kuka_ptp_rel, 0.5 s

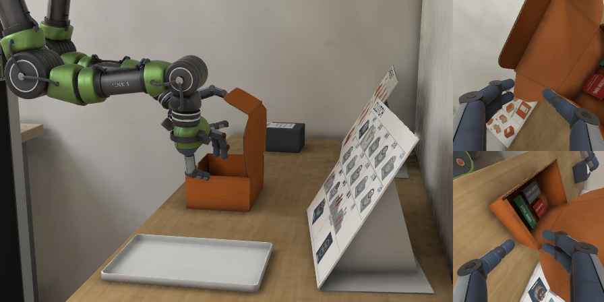R joints 3 11 86 6 -101 -65, 558 -141 1000, 24 65 -72, 39 62 69, 44, tips 0 -31 145, 12 30 146, -12 30 147. L joints -16 -20 110 11 -42 18, 533 106 1075, 99 -8 -10, -13 -41 -90, 45, tips 0 31 145, 12 -31 147, -12 -31 146. Torso joints 824. Base. Camera 904 -1536 1367, -21 95 -23, 98 22 -1

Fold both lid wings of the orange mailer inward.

R: PTP_REL {A1 7.31, A2 2.17, A3 -6.32, A4 18.49, A5 -4.79, A6 19.59}
R: GRIP(44.4)
L: PTP_REL {A1 16.14, A2 5.19, A3 -4.88, A4 30.27, A5 -17.37, A6 -14.32}
L: GRIP(45.0)
